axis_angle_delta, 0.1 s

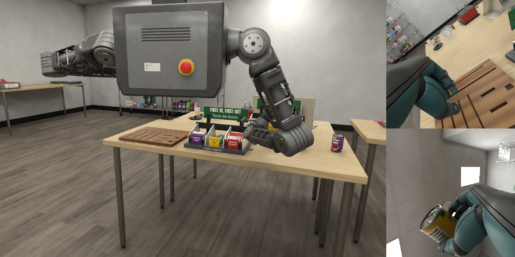R 425 -365 307, 68 -12 73, -54 -75 38, 46, tips 14 16 124, 24 76 125, 6 76 125, -10 43 55. L 519 300 222, 10 -3 -99, -97 20 -10, 16, tips 15 -31 125, 24 -62 126, 6 -62 126, -10 -40 66. Base. Camera -834 -244 431, 95 21 -24, 21 -98 0

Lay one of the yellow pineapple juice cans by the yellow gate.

right position: 1.6 4.2 2.8; rotation: -0.82 -0.42 0.39 10.4; gripper: 3.1; thumb: 0.6 4.8 -1.8; index: -0.2 -2.5 -0.6; middle: 0.0 -2.4 -0.8; ring: 0.0 0.0 0.0
left position: 0.0 0.0 0.0; thumb: 0.0 0.0 0.0; middle: 0.0 0.0 0.0; ring: 0.0 0.0 0.0
